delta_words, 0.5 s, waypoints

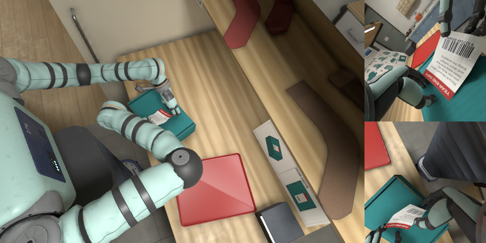R -125 772 330, 64 56 53, -50 82 -27, 29, tips 12 19 105, 18 59 106, 4 60 105. L -30 818 405, 6 100 2, -65 2 76, 27, tips 13 -21 103, 18 -61 105, 3 -61 105. Base. Camera 912, 2 92 40, 100 -2 0

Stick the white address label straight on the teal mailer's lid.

R away 2 close 1t500500500i500501500m500499500 L left 1 down 4 away 1 tipnear 1 open 4t499504501i500500500m500501500 B500500499
